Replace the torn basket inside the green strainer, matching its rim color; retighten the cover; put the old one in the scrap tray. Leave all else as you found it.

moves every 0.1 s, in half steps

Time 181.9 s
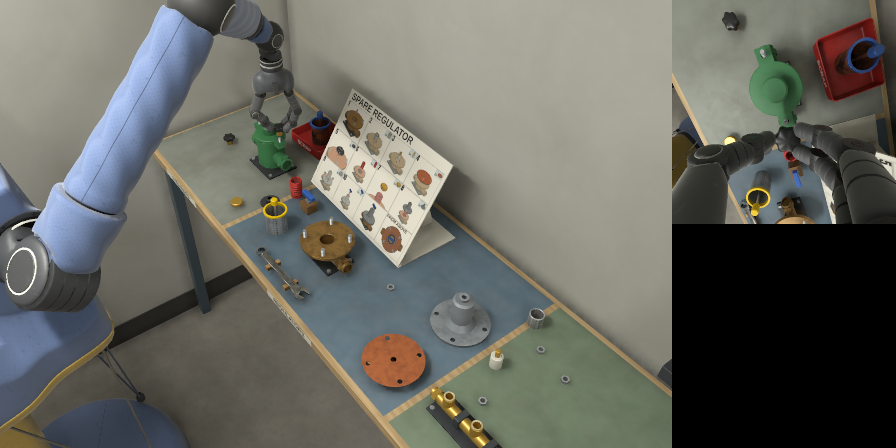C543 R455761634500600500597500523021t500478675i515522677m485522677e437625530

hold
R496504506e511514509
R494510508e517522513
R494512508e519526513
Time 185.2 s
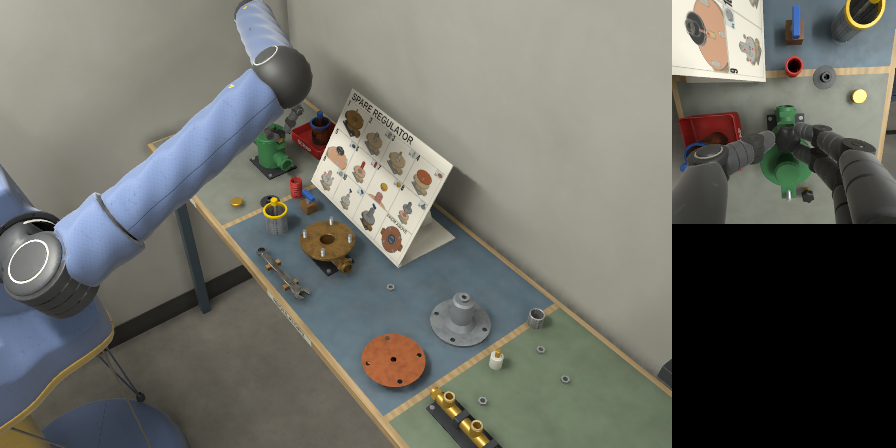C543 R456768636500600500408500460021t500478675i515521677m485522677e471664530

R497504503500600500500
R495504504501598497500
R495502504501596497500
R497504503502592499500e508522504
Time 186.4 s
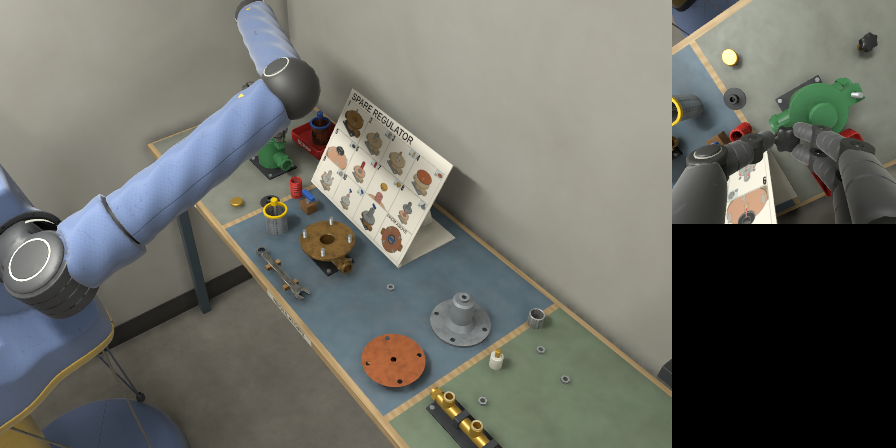C543 R455768635500600500505500600021t500477675i515520677m485521677e474669529

R494504502499588498500
R494504502500594500500e506526506
R494504502500578500500
R496504501500540500500
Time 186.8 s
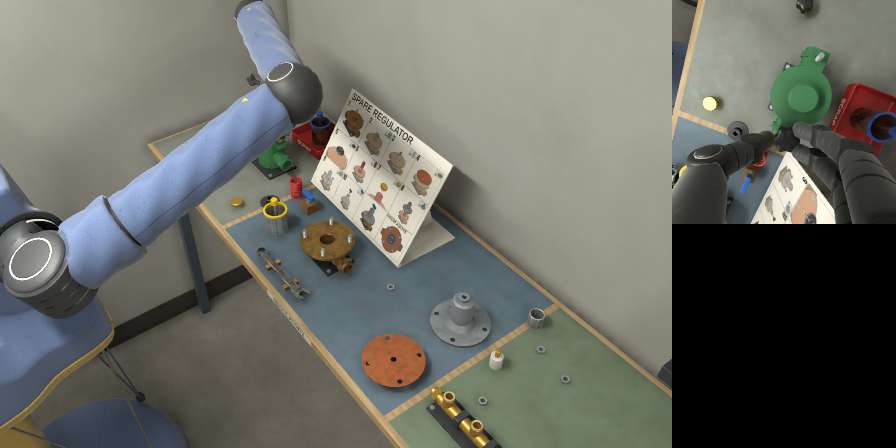C543 R455768635500600500563500578021t500477675i515520677m485521677e475672529

hold
hold
R496502501t500531485i500475489m500474489e494494506
R496500501t500512496i500490497m500490497e491484505
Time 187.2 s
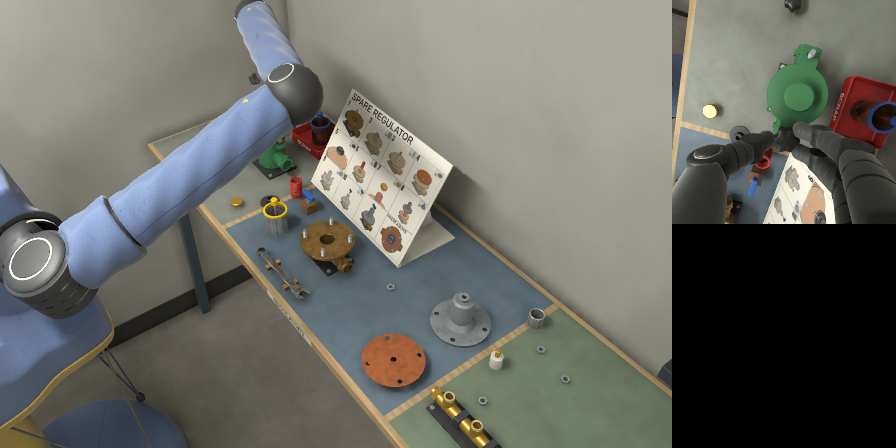C543 R455768636500600501567500575021t500477675i515520677m485521677e475672529

Rt500499500i500501500m500501500e490482503
R496496501500498500500t500498500i500502500m500502500
R499490503500480500500t500498500i500503500m500503500
R499486504500456500500t500497500i500503500m500503500
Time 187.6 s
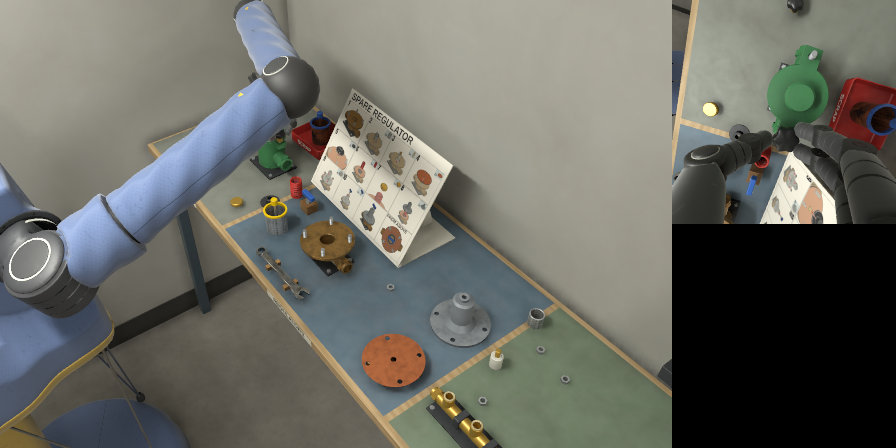C543 R455767636500600500562500578028t500473676i515523677m485524677e473668529

R499486503500430500500t500495500i500507500m500506500
R496492501500412500500t500494501i500506501
R498496501500404500500t500497501i500505501m500504501
R498496501500402500500
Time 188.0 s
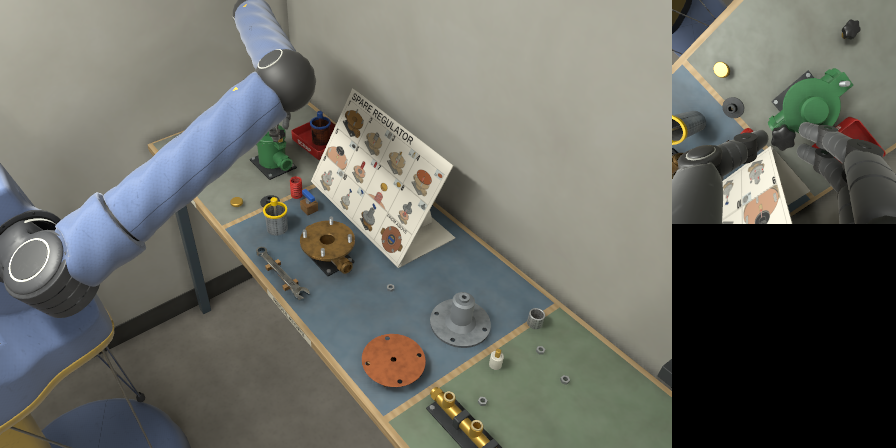C543 R455766636500600500506500600039t500468676i515529678m485529678e471664529

R497496499500404500500e483474505
R497498499499404498500m500501500
R498496501500402500500
R498498501500402500500e482476504
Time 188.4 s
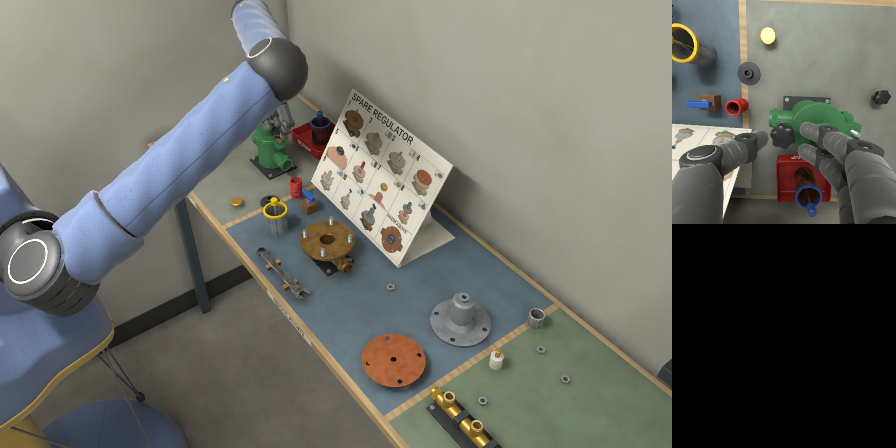C543 R455766636500600500437500578040t500468677i515530678m485530678e468658529

R498498501500400500500
R497496499500398500500
R497496499500400500500e478472503
R498496501502400499500
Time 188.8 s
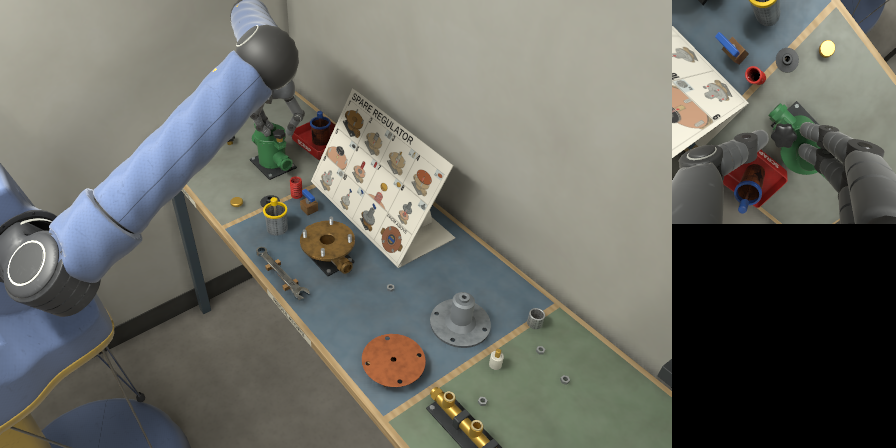C543 R455766636500600500401500513040t500468677i515530678m485531678e463651529

R496498501500398500500
R498498501500398500500e471468507
R496498501500396500500
R496494499502394499500
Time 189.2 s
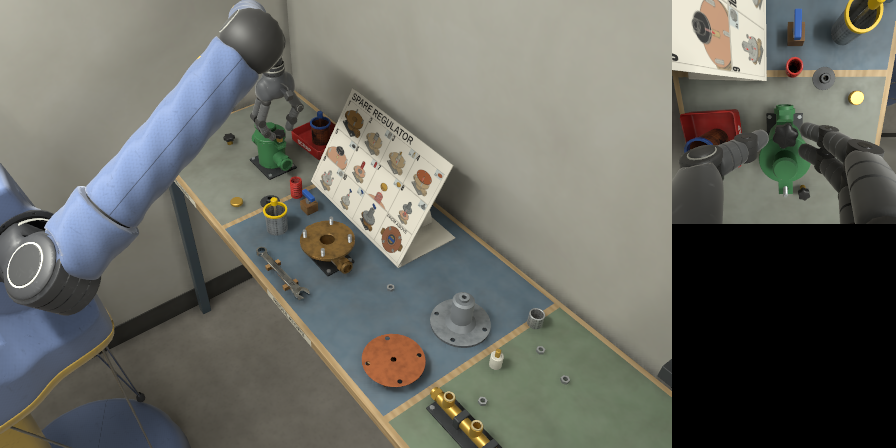C543 R455766637500600500420500440040t500468677i515530678m485531678e457643530

R496496499500394500500
R497496499500394500500e463470510
R498498501500394500500
R497496499500394500500
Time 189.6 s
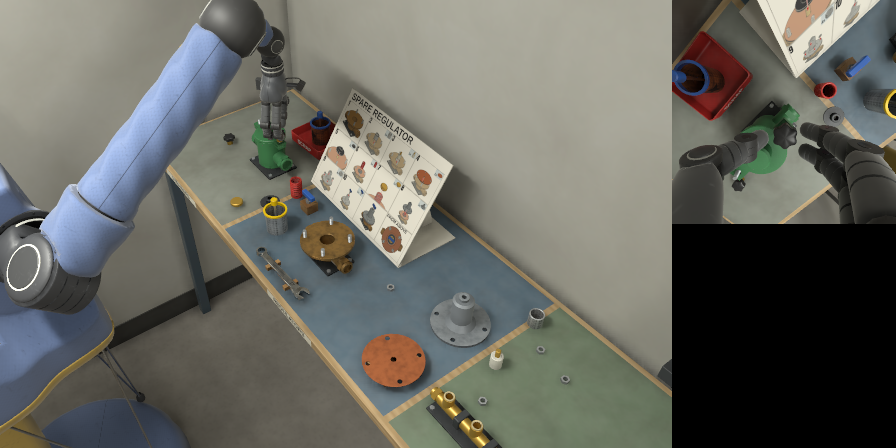C543 R455766637500600499488499401040t500468677i515530678m485531678e449636531

R497496499502392499500e459470509
R496498499501390502500
R497496499501390502500
R497496499500392500500
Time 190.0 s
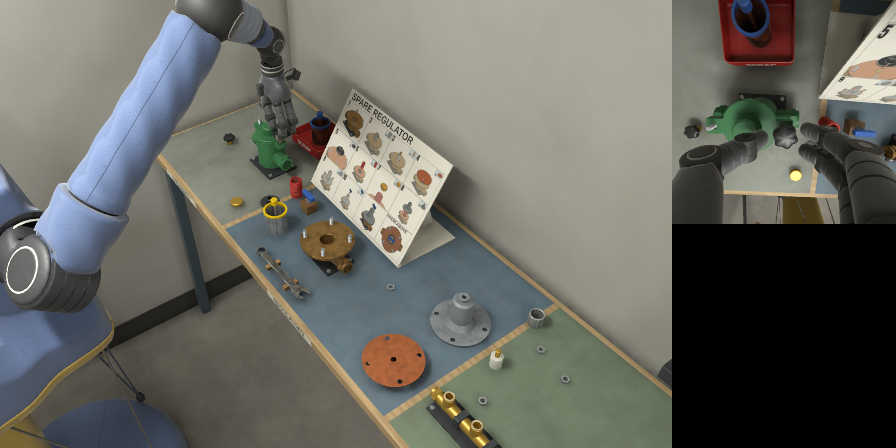C543 R455766637500600500564500423040t500468677i515530678m485531678e439629533

R497498499502396499500e474488510
R496498499500400500500e496500506
R497498499500402500500e506506504
R497498499500404500500e506506504
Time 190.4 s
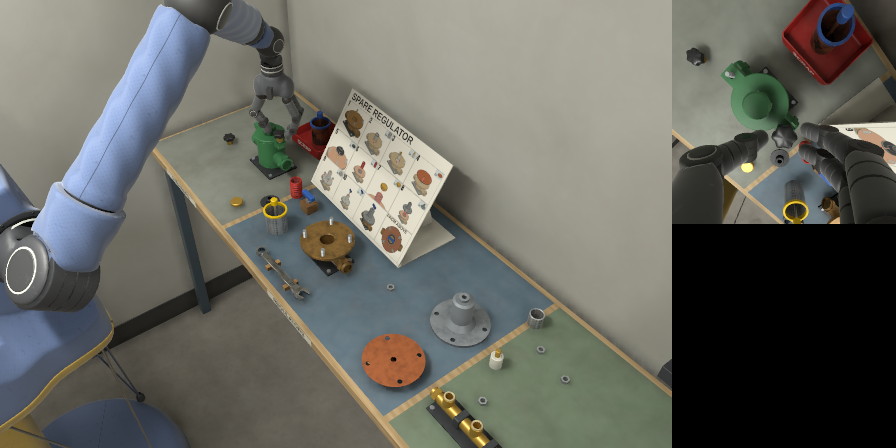C543 R455766636500600500599500490040t500468677i515530678m485531678e435626534

R497502499500412500500e506510504
R496506499500424500500e507512508
R496508499500450500500
R498502501500478500500
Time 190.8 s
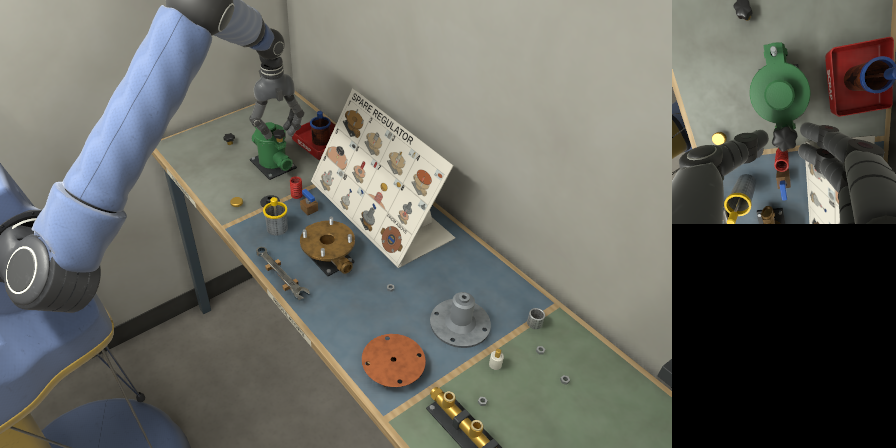C543 R455767636500600500590500543040t500468677i515530678m485531678e436627534

hold
hold
Rt500501500i500499500m500499500
R496500499t500505500i500495500m500495500
R496502499
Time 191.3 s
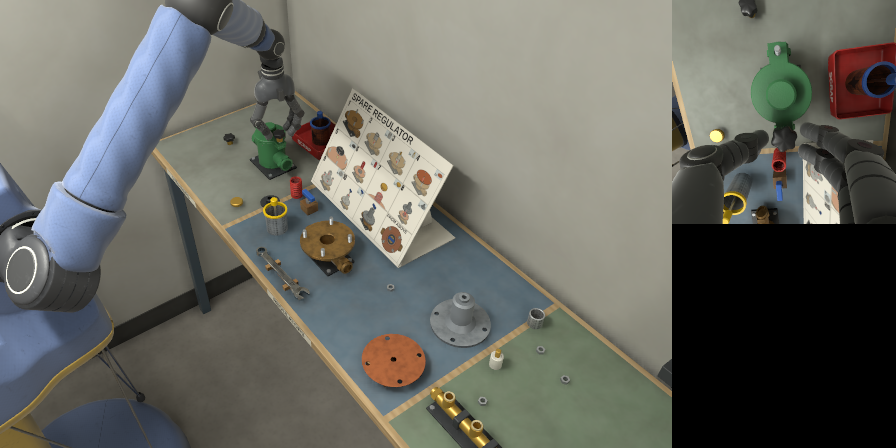C543 R455768636500600500589500545037t500469677i515529678m485530678e436627534

R498504501t500505500i500495500m500495500
R498502501t500505500i500495500m500495500
Rt500505500i500495500m500495500
R497496499500504500500t500500499i500495500m500495500
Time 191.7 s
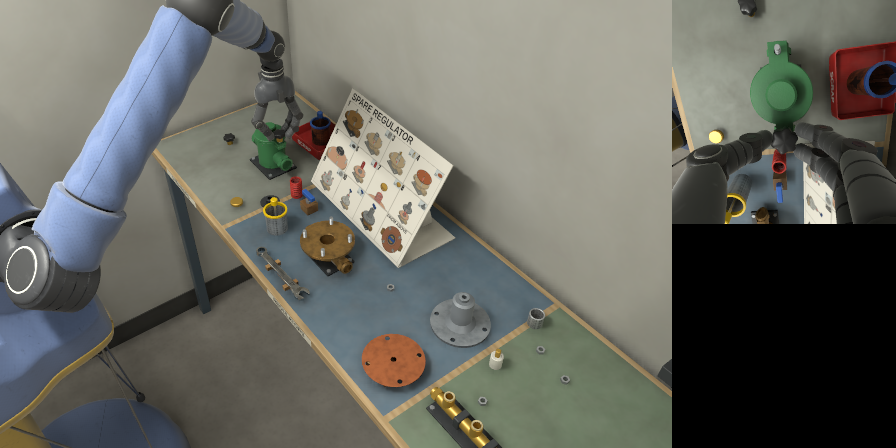C543 R455769636500600500589500545026t500474677i515523678m485524678e436627535

R498496501500516500500t500499500i500495500m500500499e519516500
R498498501500534500500t500509497i500494498m500494498e535526497
R497498499500564500500t500526490i500483493m500481493
R496498499500592500500t500539481i500474488m500471488
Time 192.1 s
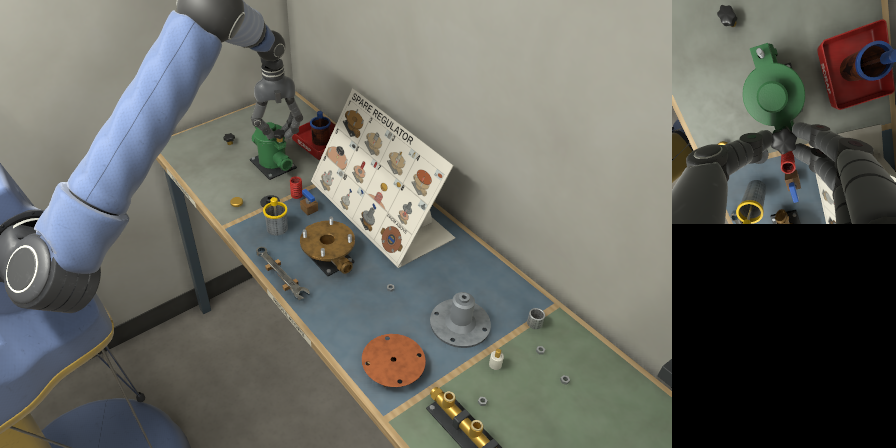C543 R455768636500600500598500519023t500476676i515520678m485523678e442630533

R496496501499604498500t500533484i500477490m500474490
R498496501499606498500t500535482i500475489m500471488
R498496501500606500500t500538479i500472487m500468486
R497496499500606500500t500540477i500471485m500466484
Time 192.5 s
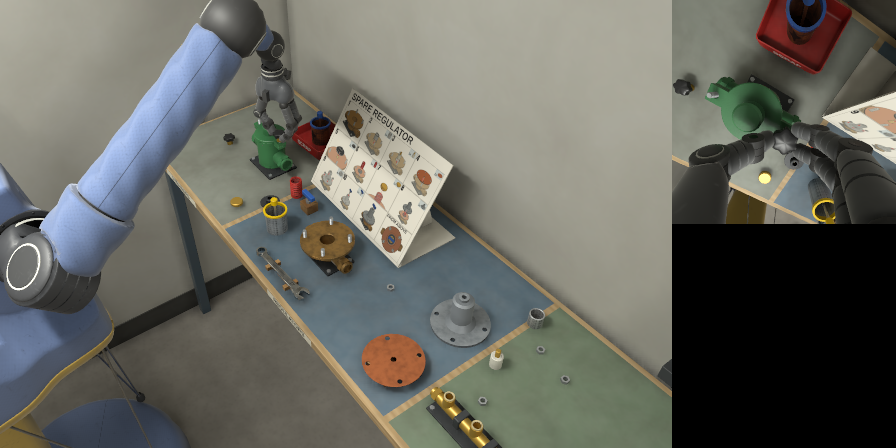C543 R455769637500600500583500444021t500478676i515519677m485523678e451638531

R497496499500606500500
R496496499500606500500i500471486
R496496499500606500500
R496496499500606500500e527540504
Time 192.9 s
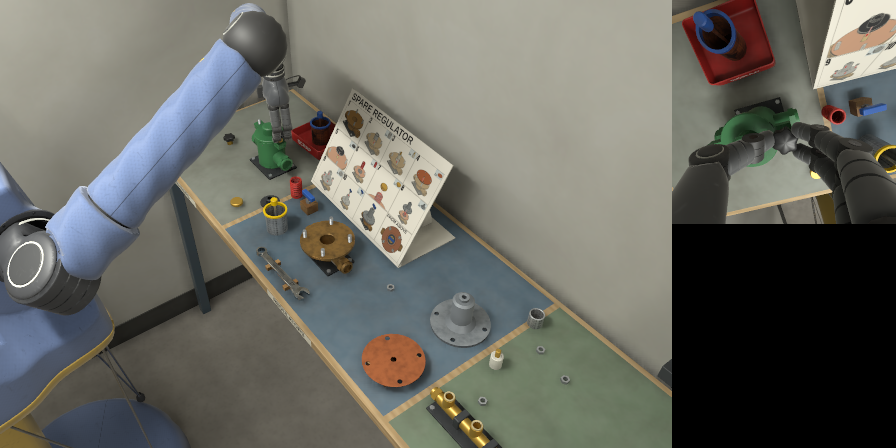C543 R456769637500600500517500401020t500478676i515518677m485523678e460647530

R496496499500602500500
R494496500500600500500
R494496500500600500500
R494496500500602500500e519536507
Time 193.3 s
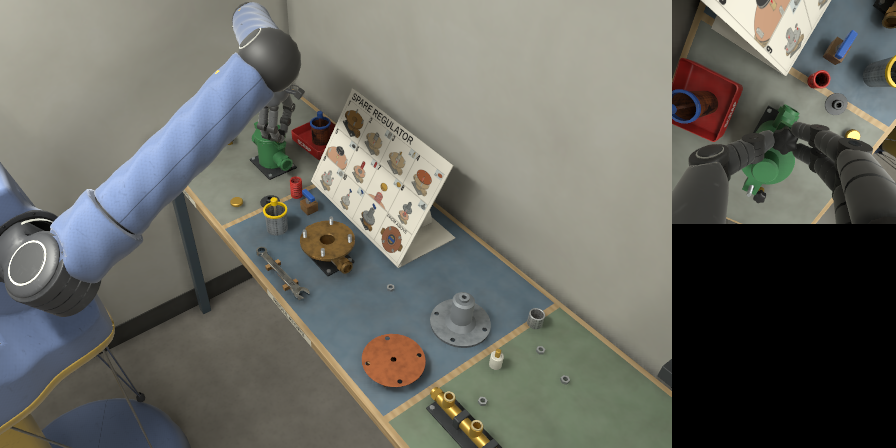C543 R456769636500600500444500417020t500478676i515518677m485523678e466654529

R494496502499602498500
R494496502499600498500
R492496502500600500500e516534505
R494498502500600500500e514532506
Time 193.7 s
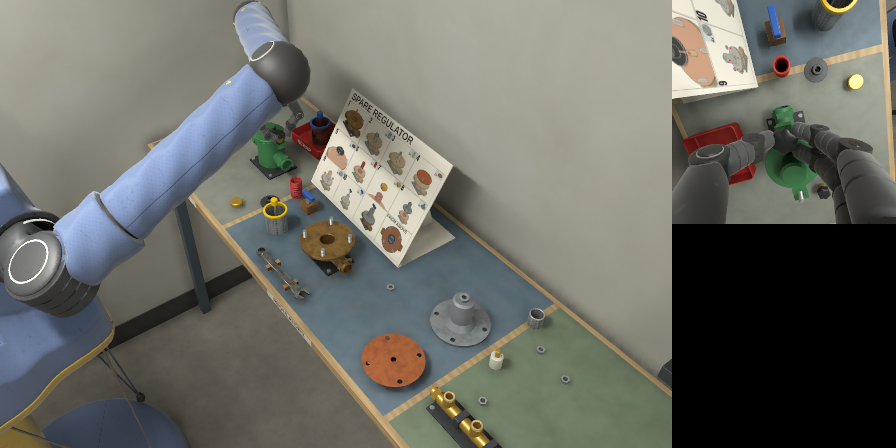C543 R456769636500600500402500479020t500478676i515518677m485523678e469661529

R492496502500600500500
R493496504500598500500
R495496504500596500500e509528508
R495496504499596498500
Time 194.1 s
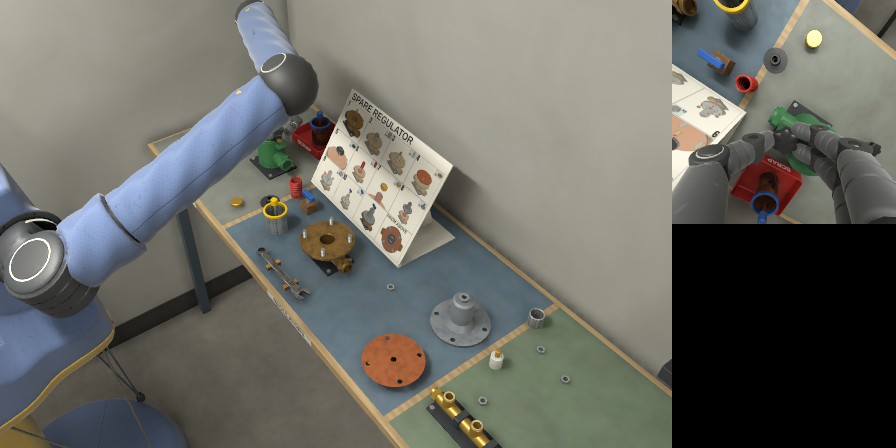C543 R456769636499600500414500551020t500478676i515518677m485523678e473667529

R493498504499596498500
R495496504500592500500e504520507
R495496504500588500500e500508506
R496498506499586498500e498506507
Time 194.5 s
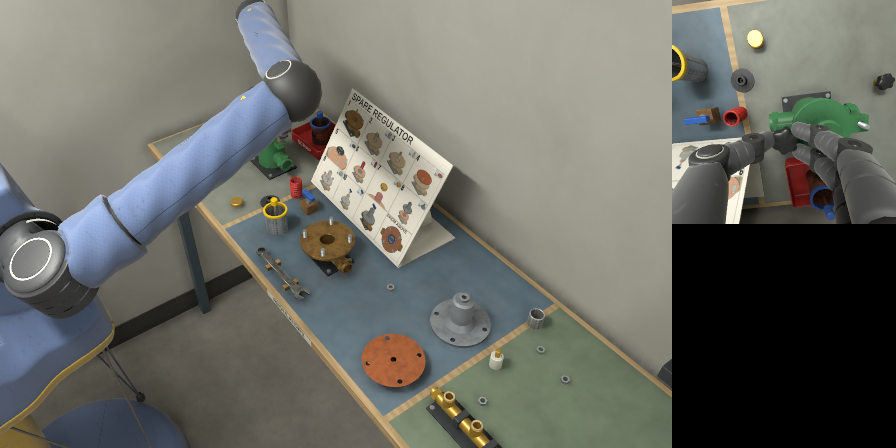C543 R455769636500600500467500594020t500478676i515518677m485522678e474671530

R496498506499586498500e491492505
R495496504500586500500e495496504
R497496503500590500500
R497498503500594500500e506522506
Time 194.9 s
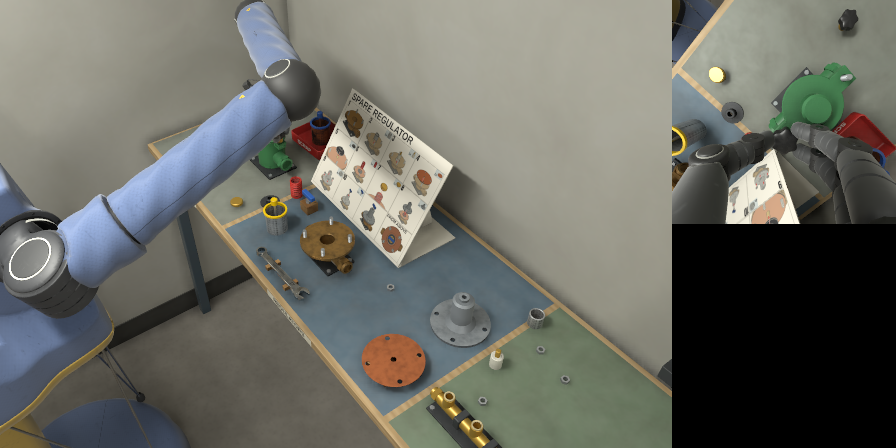C543 R455769636500600500532500595020t500478676i515518677m485522678e474671530

R497496503500596500500e502514506
R497496503500592500500e500510506
R497498503499560498500
R497496503499522498500
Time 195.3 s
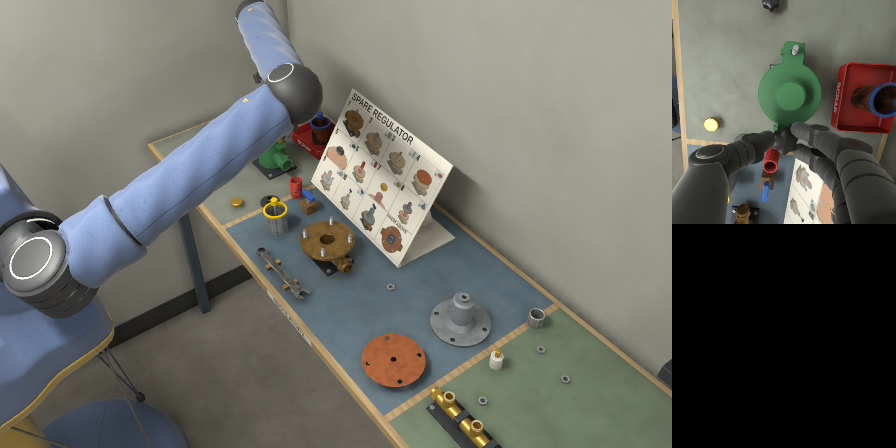C543 R455769636500600500581500559020t500478676i515518677m485522678e475673530

R496496501500504500500
hold
hold
Rt500533483i500477489m500472488e494492502
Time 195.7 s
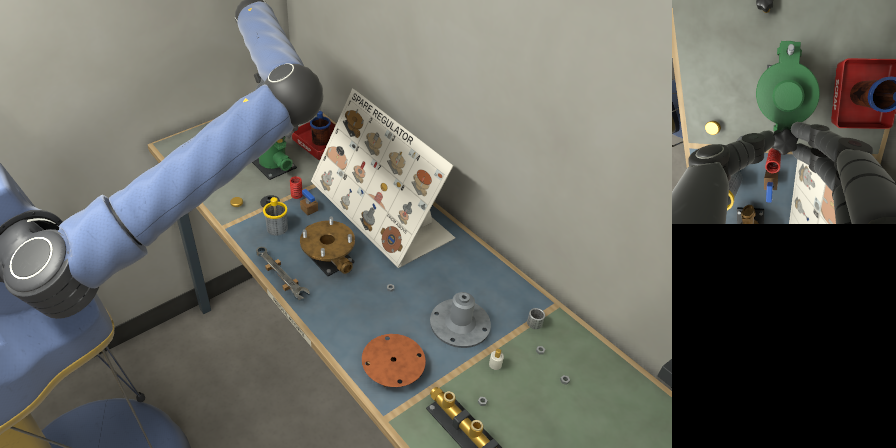C543 R455769636500600500582500557020t500478676i515518677m485523678e475673530

R498494501t500513495i500491497m500489497e490482503
R498492501t500499500i500501500m500501500e490482503
R498490501500496500500t500498500i500502500m500502500e492486502
R498484501500476500500t500498500i500503500m500503500e496496501
